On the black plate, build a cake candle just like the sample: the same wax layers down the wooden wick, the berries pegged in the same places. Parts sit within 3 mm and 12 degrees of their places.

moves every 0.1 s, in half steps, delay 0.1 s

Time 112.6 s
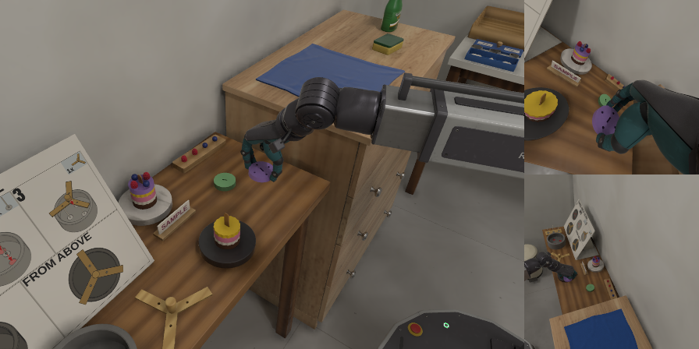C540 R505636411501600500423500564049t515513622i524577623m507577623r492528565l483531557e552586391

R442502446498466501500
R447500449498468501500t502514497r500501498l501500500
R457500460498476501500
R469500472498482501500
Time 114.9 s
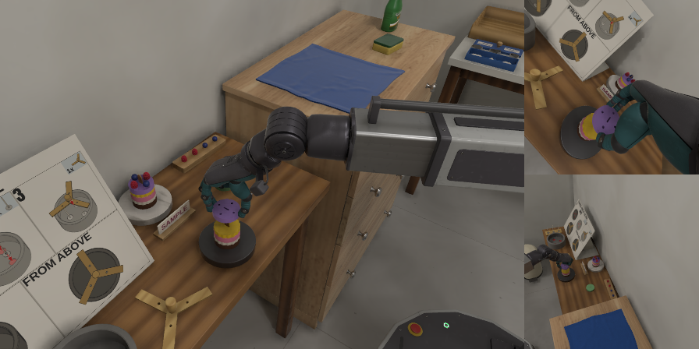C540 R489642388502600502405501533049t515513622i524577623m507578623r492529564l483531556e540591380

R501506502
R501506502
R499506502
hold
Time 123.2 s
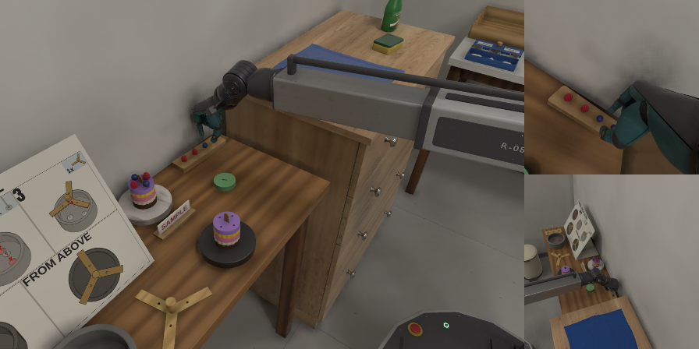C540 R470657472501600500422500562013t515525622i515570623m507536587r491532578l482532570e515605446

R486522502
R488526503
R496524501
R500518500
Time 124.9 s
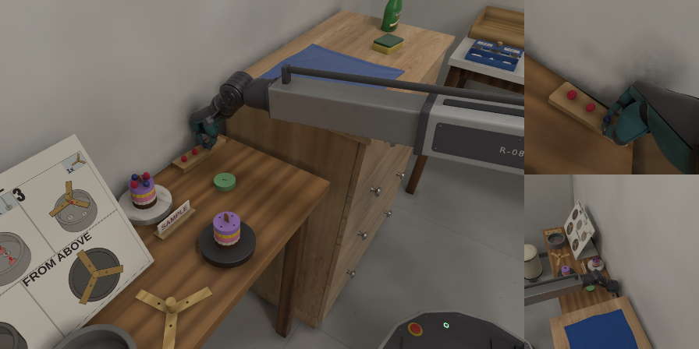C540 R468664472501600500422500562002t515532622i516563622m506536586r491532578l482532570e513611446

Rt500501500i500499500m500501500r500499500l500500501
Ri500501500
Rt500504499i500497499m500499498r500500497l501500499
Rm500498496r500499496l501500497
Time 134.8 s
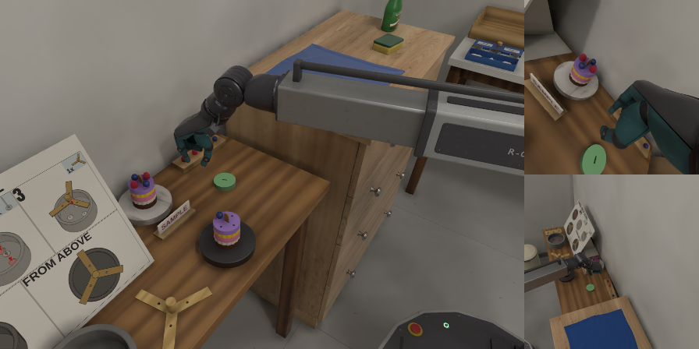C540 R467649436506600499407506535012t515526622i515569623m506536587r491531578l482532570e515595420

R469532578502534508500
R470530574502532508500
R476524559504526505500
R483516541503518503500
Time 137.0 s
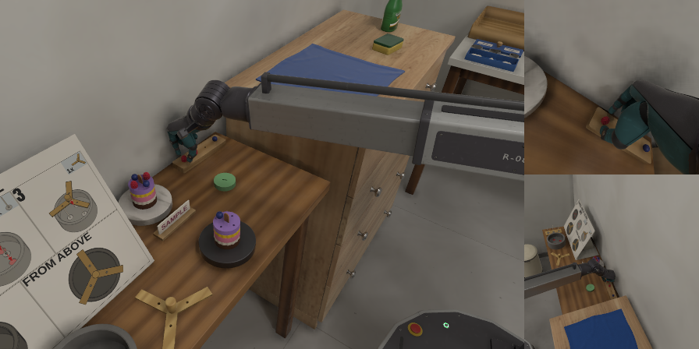C540 R455663456501600500422500562012t515526622i515569623m506536587r491531578l482532570e502609432

R500508500
R501502502
hold
hold
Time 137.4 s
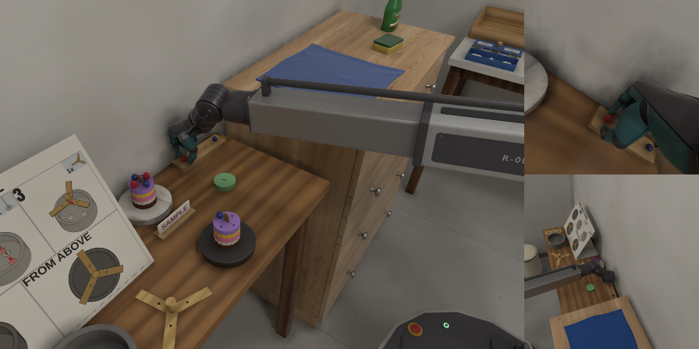C540 R456664456500600500422500562012t515526622i515569623m506536587r491531578l482532570e502611432

Rt500502500i500502500
Rt500505500i500499500
Rt500508500i500495500
Rt500510500i501492499
Rt500504500i501491499
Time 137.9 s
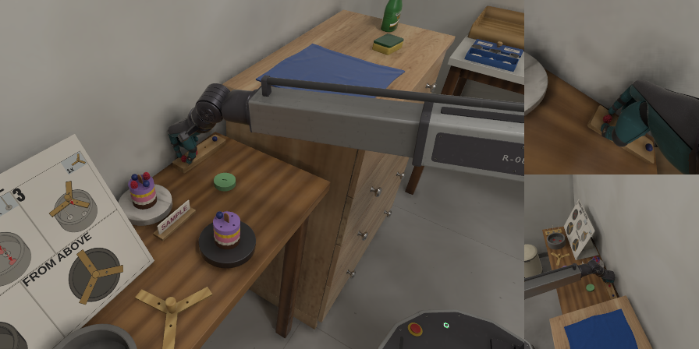C540 R456664456500600500422500562004t515532622i515566623m506536586r491531578l482532570e502611432

Rt500503500i501493499
Rt501501499i500503501r500500499
Rt501504498i500503500m500499497r500499496l501499498
Rt501508498i500499500m500498496l501499496
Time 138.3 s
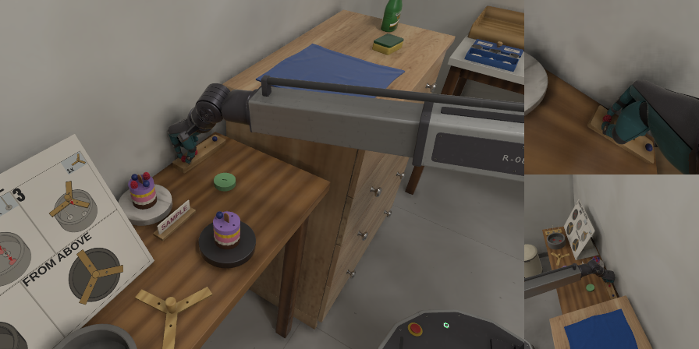C540 R456664456500600500422500562001t515534622i516564622m506536586r491531578l482532570e502611432

Ri500495499m500498496r500499496
Rt500505499m500499496r500499496l501500497
Rt500504499m500499496r500499496l501500498
Rr500499496
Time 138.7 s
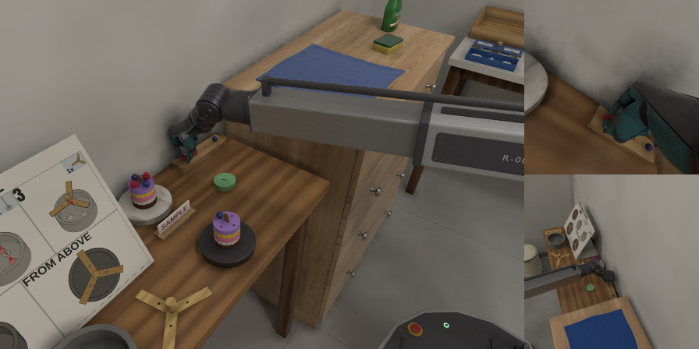C540 R456664456500600500422500562000t515537622i515564622m507534581r491530573l482531565e502611432

R498498501t500505499r500500497l501500499
R500488500
R501476502
R501458502
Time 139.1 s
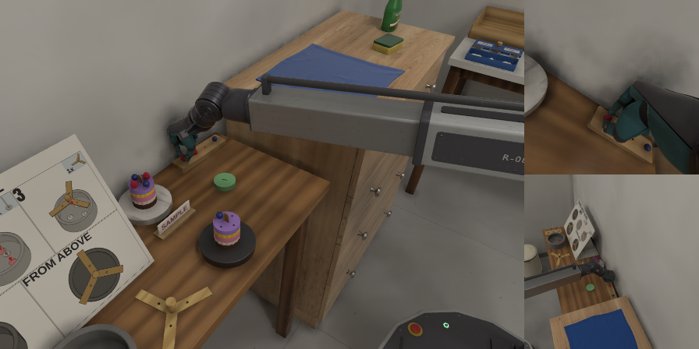C540 R456662456500600500422500562000t515537622i515564622m507534579r492530571l483531563e502610432

R500440500
R503422491
R512412476
R524428447500496500500
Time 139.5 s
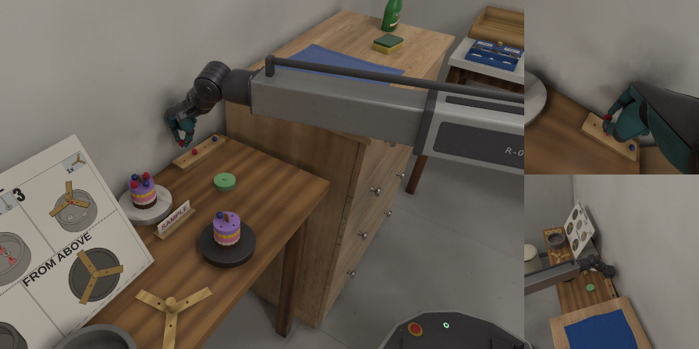C540 R456648454500600500422500562000t515537622i515564622m507534579r492530571l483531563e503599432

R535454421500494500500
R541478407498492501500
R540492403498492501500
R542500402499492498500
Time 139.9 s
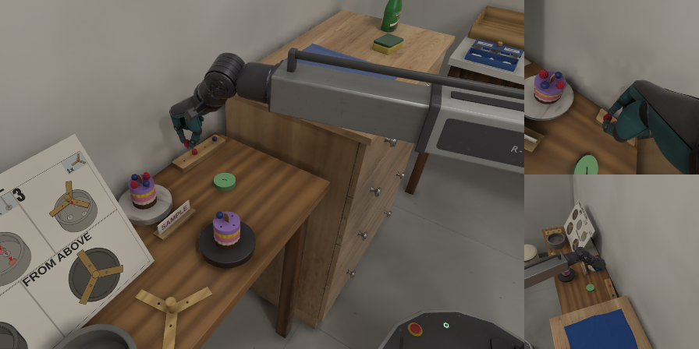C540 R464639437500600500419500559000t515537622i515564622m507534579r492530571l483531563e511589418

R542502402499492498500
R543502404499494498500
R543502404498494499500
R544500402498492501500
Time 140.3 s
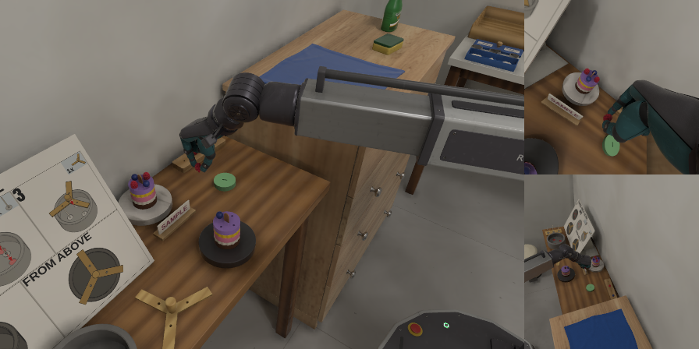C540 R474639415500600501416500554000t515537622i515564622m507534579r492530571l483531563e522589400

R543500404500492500500
R541502407499492498500
R539502412498492499500
R530500431
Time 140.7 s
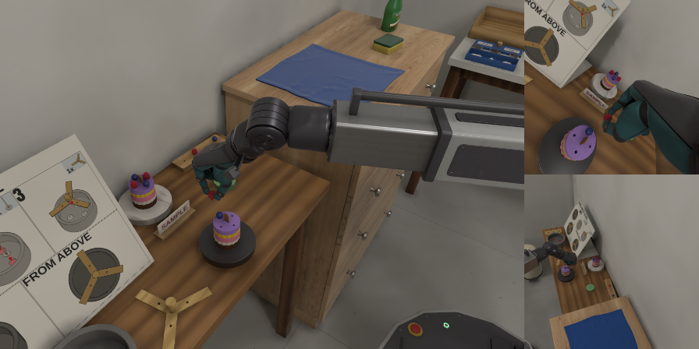C540 R483639393500600501413499549000t515537622i515564622m507534579r492530571l483531563e533589382

R519500453499496498500
R510500476
R503500495
hold
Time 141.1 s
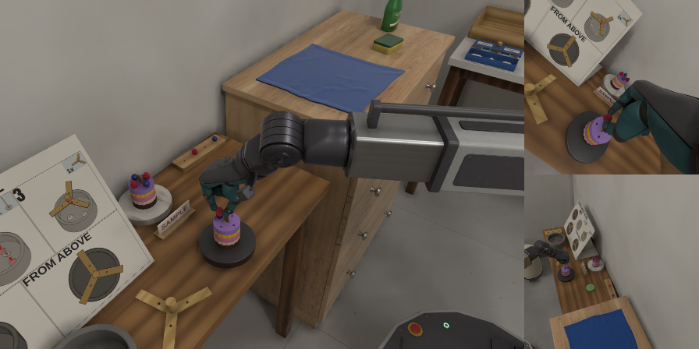C540 R488639384500600501412500547000t515537622i515564622m507534579r492530571l483531563e538589373

hold
R499500502498500501500t501506498m500500499
hold
hold
hold
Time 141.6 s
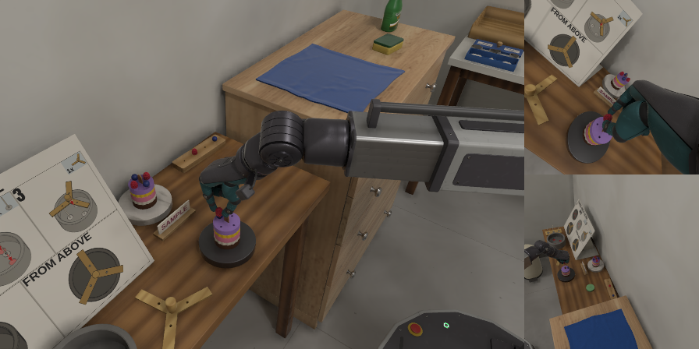C540 R487639384500600500412500547000t515537622i515564622m507534579r492530571l483531563e538589374

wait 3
R501500504
hold
R499500502
hold
hold
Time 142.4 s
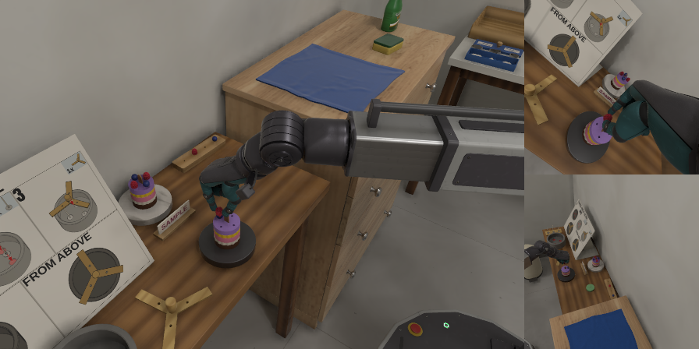C540 R487639384500600500412500547000t515537622i515564622m507534578r492530571l483531563e538589374

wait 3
R502516499
R504530499
R502528499
R500522500
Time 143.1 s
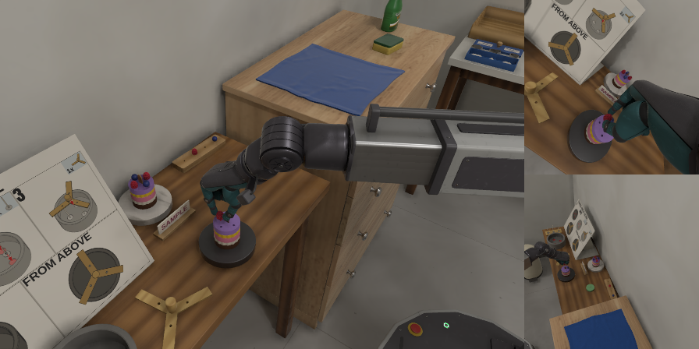C540 R488642384500600500412500547000t515537622i515564622m507534578r492530571l483531563e539592373

R501514502
R499504502
hold
hold
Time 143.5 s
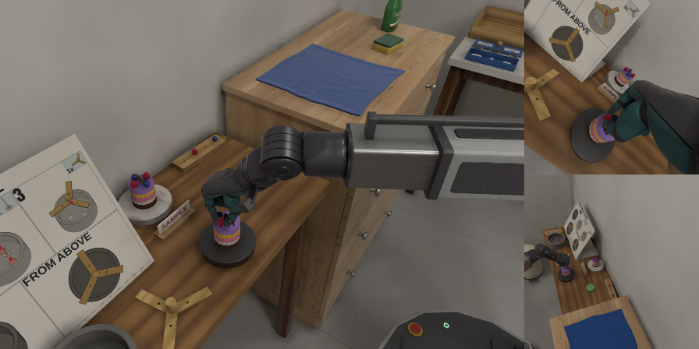C540 R488646384500600500412500547000t515537622i515564622m507534578r492530571l483531563e539594373

R499502504
R499504504
R499504504
R499506504
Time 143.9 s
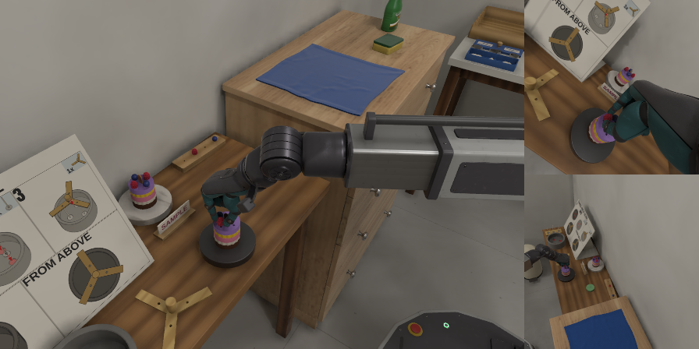C540 R488646384500600500412500547000t515537622i515564622m507534578r492530571l483531563e539595374

R499506502
R501506502
hold
R501502502
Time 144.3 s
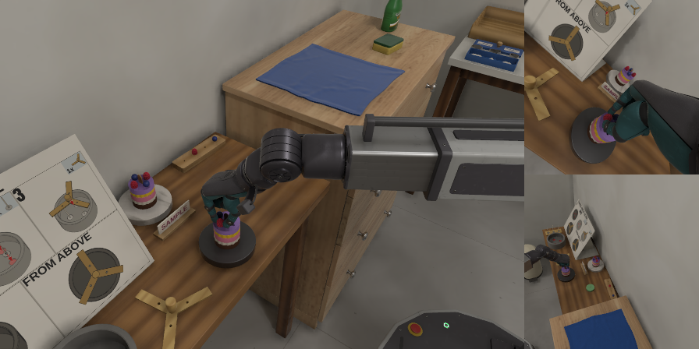C540 R488647384500600500412500547000t515537622i515564622m507534578r492530571l483531563e539596374

hold
hold
R499504502
R499508502
hold
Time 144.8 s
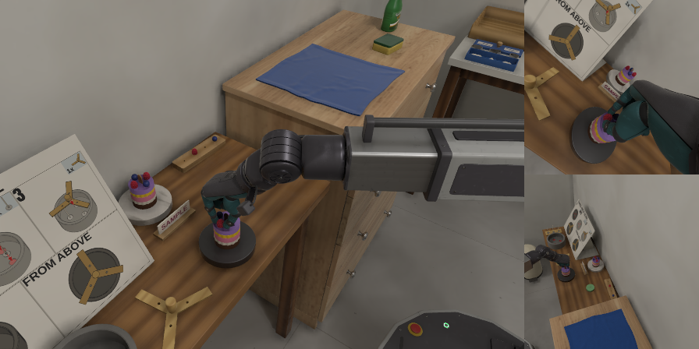C540 R488648384500600500412500547000t515537622i515564622m507534578r492530571l483531563e539596374

hold
Rt501504499i500497500
R501500502t500501500i500499500r500500499
R501498502t500499500i500500499r500500501l500500501
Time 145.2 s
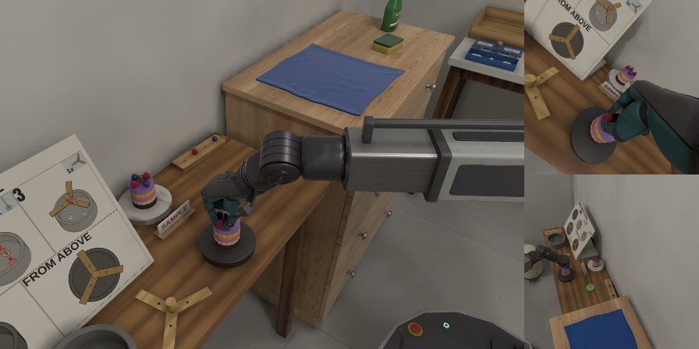C540 R488648384500600500412500547000t515537622i515565623m507534578r492530571l483531563e539597374

Ri500501500r499500500l499500500
R499498502t500499500r500500499l501500500
Rt500499500i500501500r500500499l501500500
R501496502t500497500i500503500
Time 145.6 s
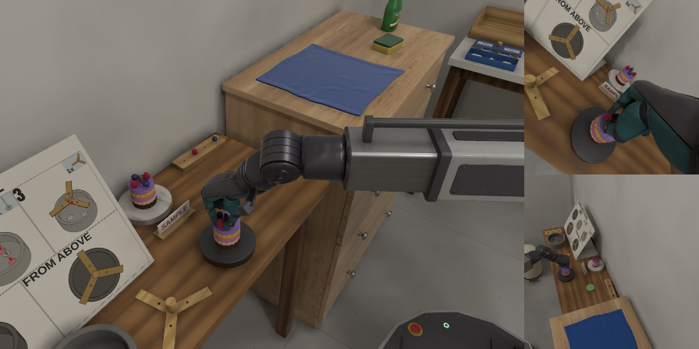C540 R488648384500600500412500547000t515536622i515566623m507534578r492530571l482531563e539596374

Rt500493500i500506500m500501503r500500502l500500502
Rt500491500m500501505r500501503l500500504
Rm500501505r500501503l500501506
Rm500501504r500501503l500501505
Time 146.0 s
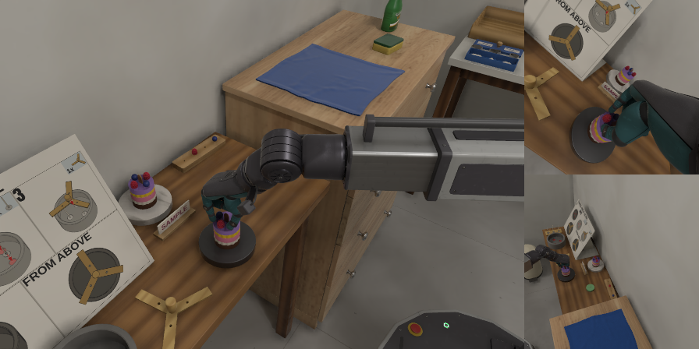C540 R488647384500600500412500547010t515528622i515571623m507535582r492530574l482531566e539596374

Ri500499500m500501503r500501503l500501502
R499496502m500501503l500501502
R499478502i500498500l500501502
R499460511
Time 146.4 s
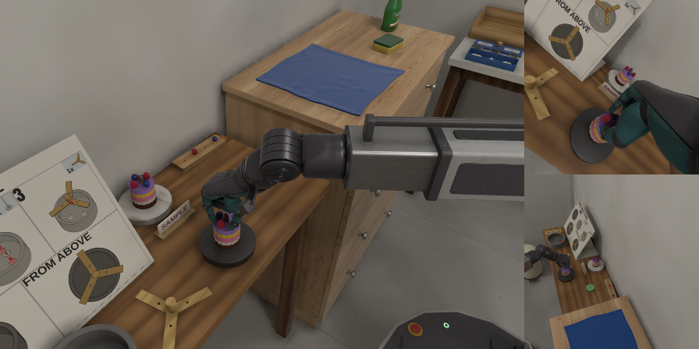C540 R488647384500600500412500547012t514526622i515571623m507536586r492532578l482532569e539596374

R495458539500502500500
R489468570
R486484587500504500500
R486500596
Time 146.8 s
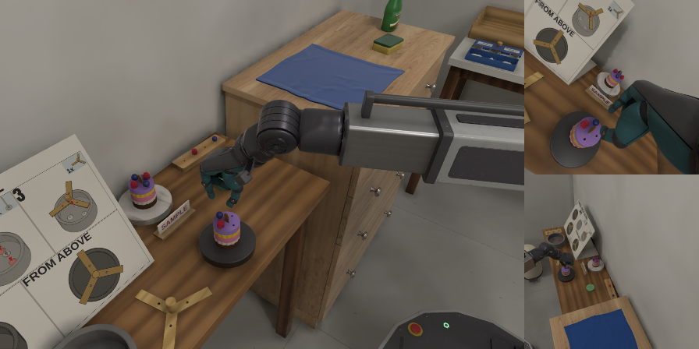C540 R486639395500600500412500548012t515526622i515570623m507536587r492532578l482532570e537589380

R486510600500504500500
R486514600500504500500
R487518598502504499500
R486522596502504501500
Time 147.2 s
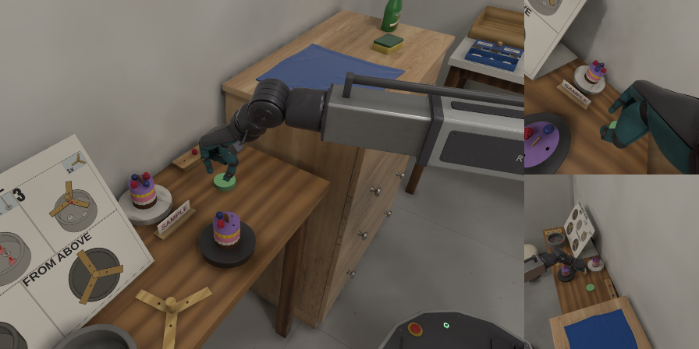C540 R483641416501600499414501551012t515526622i515570623m507536587r492532578l482532570e533590398

R486524596501504502500
R488524595500504500500
R486524596502504499500
R486522596502504499500
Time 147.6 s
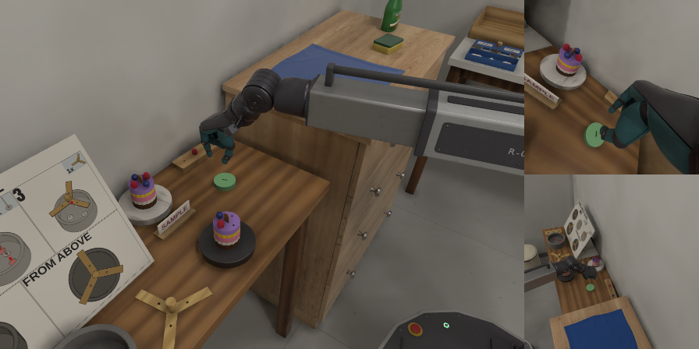C540 R480646437501600499415501553012t515526622i515570623m507536587r492532578l482532570e529594415

R488522595501504502500
R488524593501504502500
R486524594502504499500
R486524596500504500500
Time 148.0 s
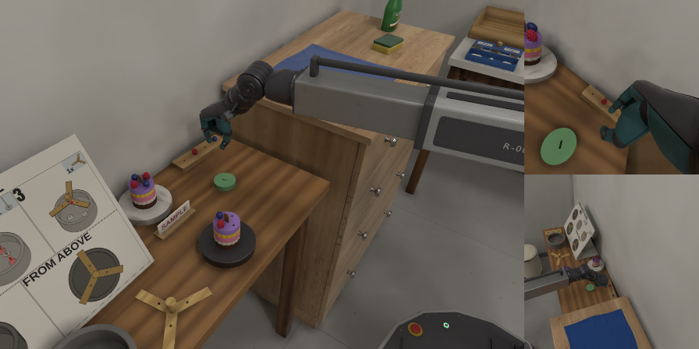C540 R477652458500600500417501556012t515526622i515570623m507536587r492532578l482532570e525599433

R488522593501504502500
R487520585502504501500
R491516567
R495512545500502500500
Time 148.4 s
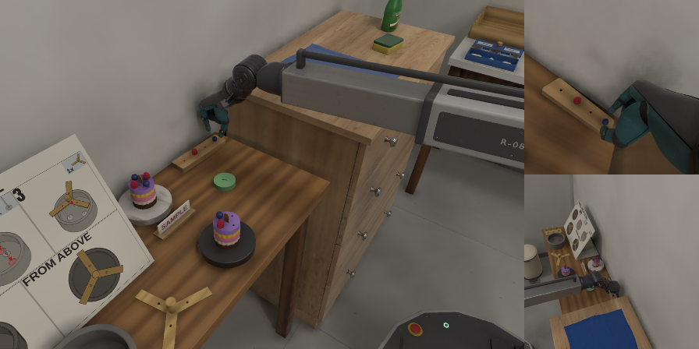C540 R474656478500600500418500558012t515526622i515570623m507536587r492532578l482532570e520603451

R498506521
R500502506
hold
hold
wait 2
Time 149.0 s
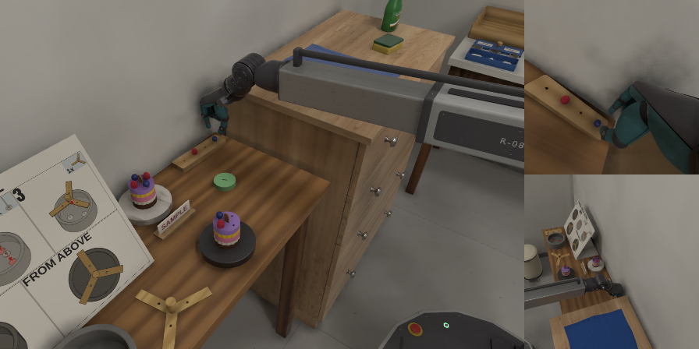C540 R473658482500600500419500558012t515526622i515570623m507536587r492532578l482532570e519605456

hold
hold
hold
R500498500
hold
R500500500
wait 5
R500510494
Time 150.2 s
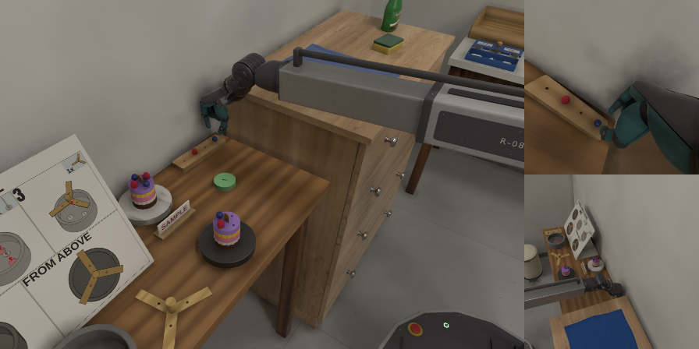C540 R473657482500600500419500558012t515526622i515570623m507536587r492532578l482532570e519605456

R501522489
R502526493
R499524498
R500520500
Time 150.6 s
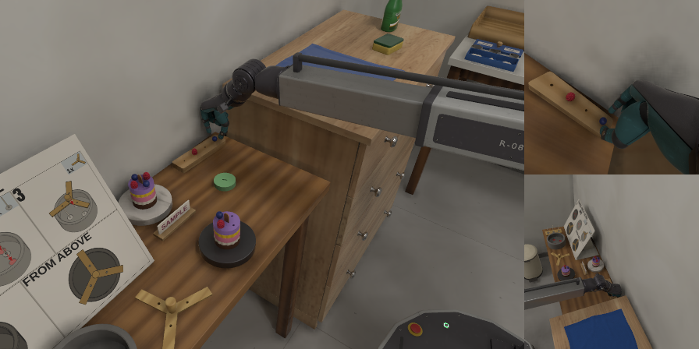C540 R474661480500600500419500558012t515526622i515570623m507536587r492532578l482532570e519608455

R500514500
R500506500
hold
hold
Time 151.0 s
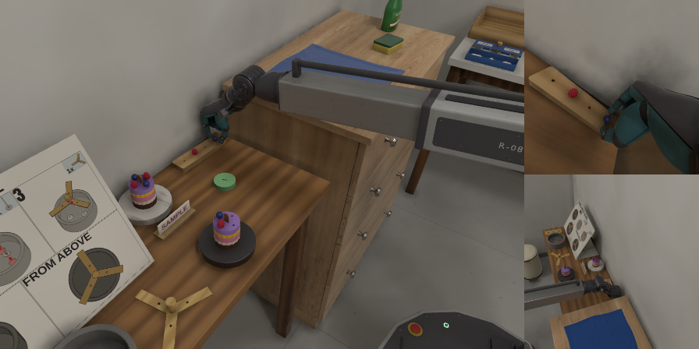C540 R474664480500600500419500558012t515526622i515570623m507536587r492532578l482532570e519611454

Rt501504500
Rt501508500i500496500
Rt500510500i500493500
Rt500505500i501490499
Rt500504499i501495499
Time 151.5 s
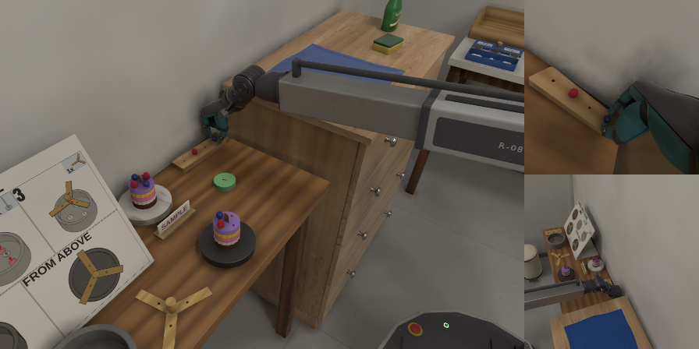C540 R474664480500600500419500558003t515533622i515566623m507536587r492532578l482532570e519611454

Rt500501500i499500500
Rt500504498i500497499m500500499r500499498l500500499
Rm500499496r500499496l501499497
Ri501495499m500498496l501499496
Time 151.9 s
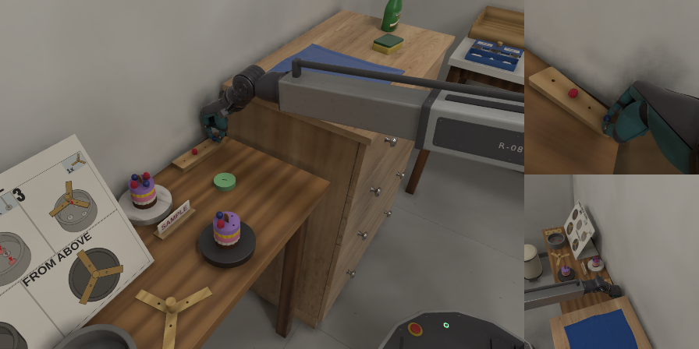C540 R474664480500600500419500558000t515535622i516563622m507536587r492532578l482532570e519611454

Rm500498496r500499496l501499496
Rt501504499m500499496r500499496
Rr500499496l501500498
Rm500500497
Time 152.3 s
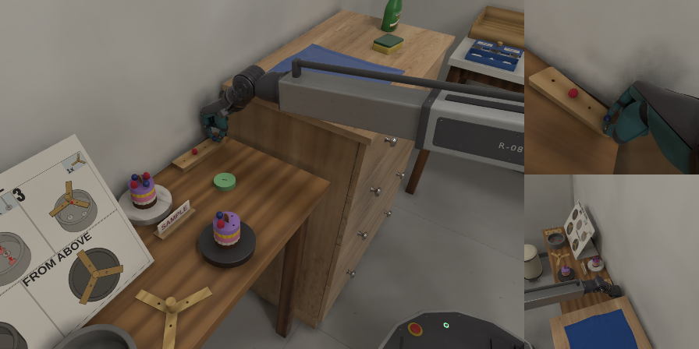C540 R474664480500600500419500558000t515535621i516562622m507534581r492530573l482531565e519611454

R500494500
R500484500
R501468502
R501454502
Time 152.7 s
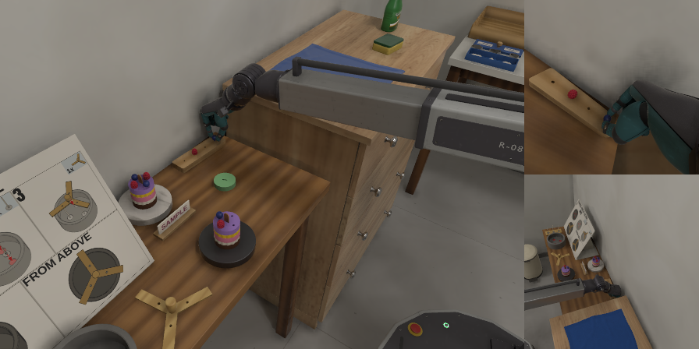C540 R474663480500600500419500558000t515535622i516562622m507534579r492530571l483531564e519609454

R501436496500502500500
R501418489
R505420467500508500500
R512440436500518500500
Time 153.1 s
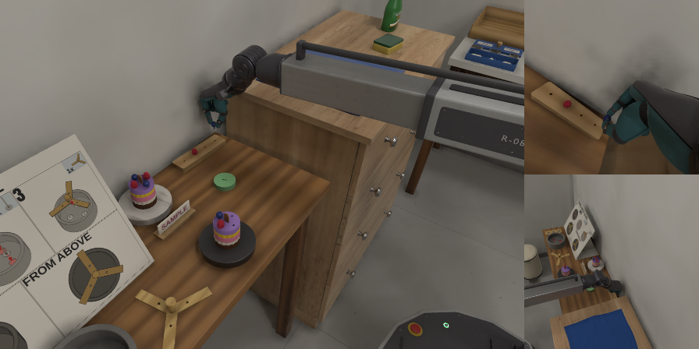C540 R474649479500600500419500559000t515535622i516562622m507534579r492530571l483531564e520597453

R518462413499522498500
R519480401499524498500
R519494401500526500500
R521500400500528500500
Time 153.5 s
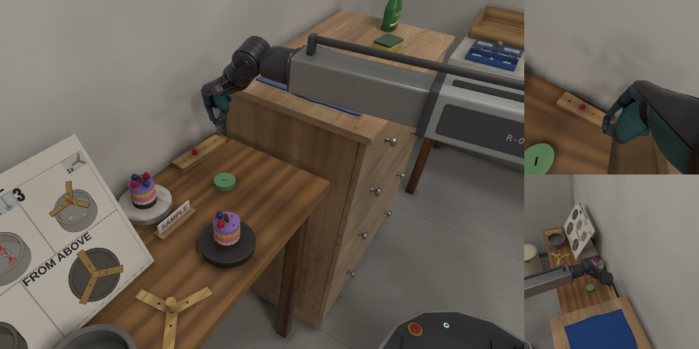C540 R478639462500600500430500571000t515535622i516562622m507534579r492530571l483531564e522589434

R520502398499528498500
R520502398499526498500
R518502399499526498500
R520504396498526499500
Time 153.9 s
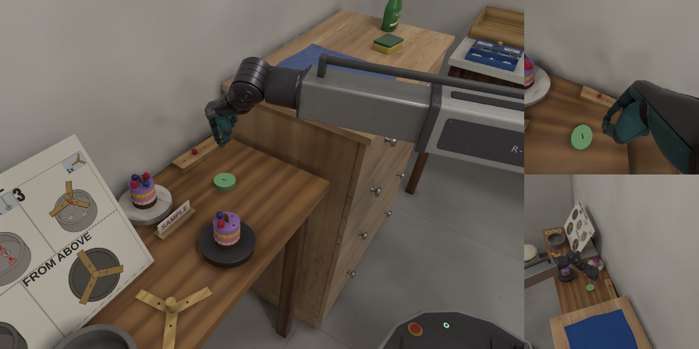C540 R482639439500600500446499584000t515535622i516562622m507534579r492530571l483531564e525589411

R520502398499526498500
R519502401499526498500
R518502399498526499500
R521502400498526499500
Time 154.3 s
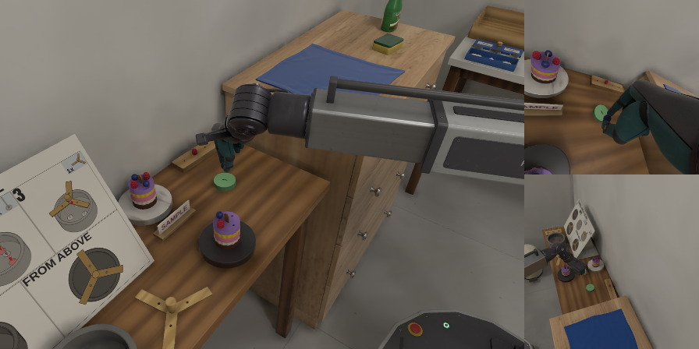C540 R487639417499600500464499593000t515535622i516562622m507534579r492530571l483531564e525589388

R519502401499526498500
R518502405499526498500
R515502416498522499500
R511502438498516499500
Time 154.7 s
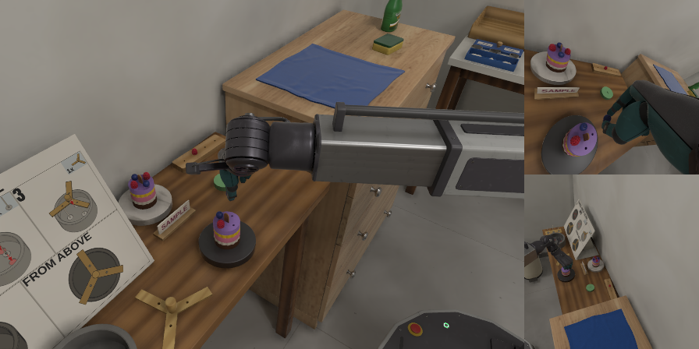C540 R492639395499600501483499599000t515535622i516562622m507534579r492530571l483531564e525589368

R508502462499510498500
R502502487
R499502498
R499502502498500499500
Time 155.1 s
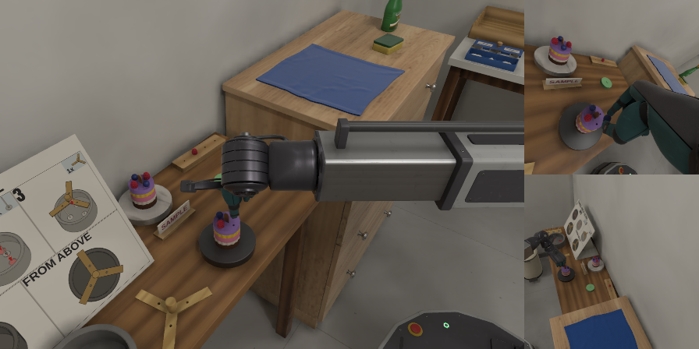C540 R494639385500600501492499600000t515535622i516562622m507534579r492530571l483531564e525589360

hold
hold
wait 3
R499500504
hold
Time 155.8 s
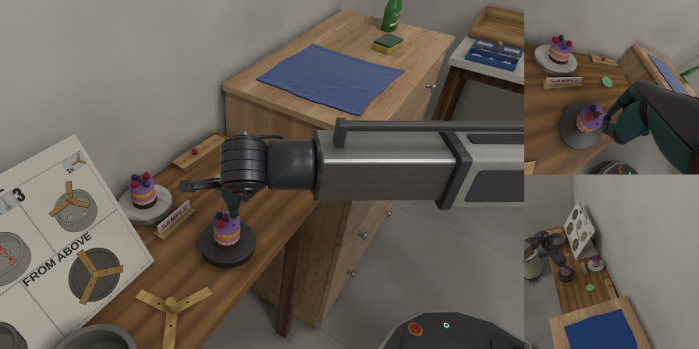C540 R494639385500600500492500600000t515535622i516562622m507534579r492530571l483531564e524589360

hold
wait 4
R500514500504500499500
R499528498506500500500
R499530498
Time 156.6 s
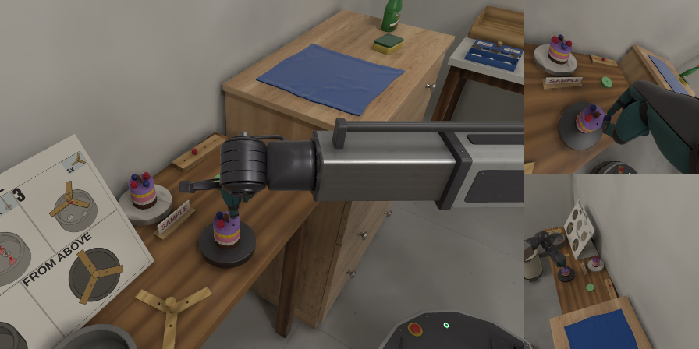C540 R494641385500600501492499600000t515535622i516562622m507534579r492530571l483531564e524590359

R501524502
hold
R499502502
hold
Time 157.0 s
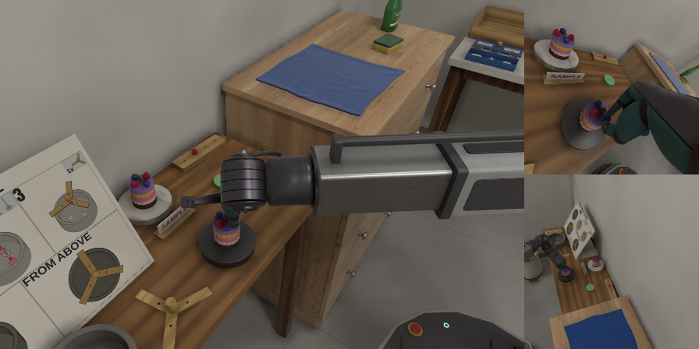C540 R494646385500600503492497600000t515535622i516562622m507534579r492530571l483531564e524595358

hold
R501500504
hold
hold
hold
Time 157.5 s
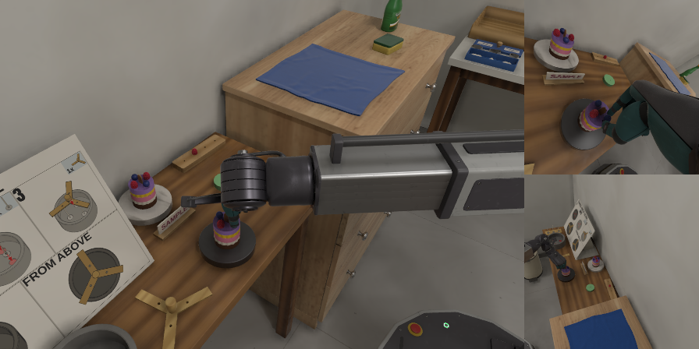C540 R494646385500600503492497600000t515535622i516562622m507534579r492530571l483531564e524595359

R499502504
R500504506
R502504506
R501504504
R501506504
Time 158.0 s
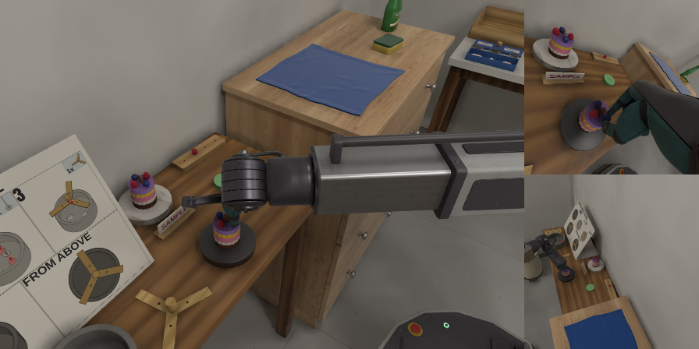C540 R494646386500600503492497600000t515535622i516562622m507534579r492530571l483531564e525596359

R501506502
hold
R499502502
hold
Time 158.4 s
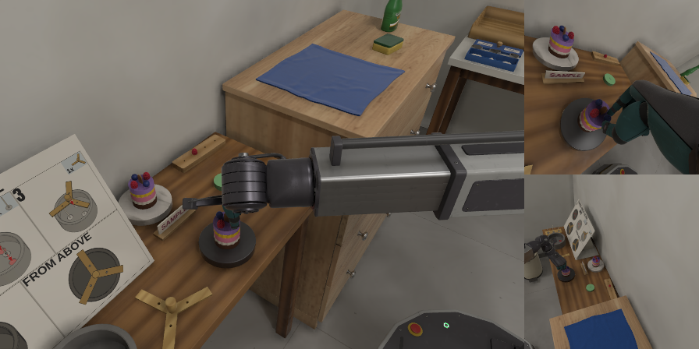C540 R494647386500600503492497600000t515535622i516562622m507534579r492530571l483531564e525596359

hold
R501504502
R501508502
hold
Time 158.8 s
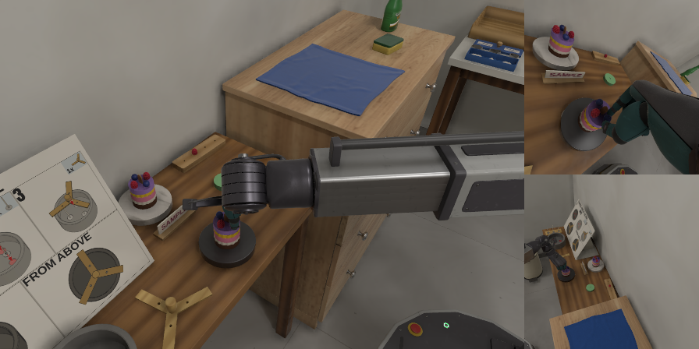C540 R494648386500600503492497600000t515535622i516562622m507534579r492530571l483531564e525597359

hold
hold
Rt500501500i500498500
R499498502t499500500i500499500r500500501
Rt500499500i500501500r500500499
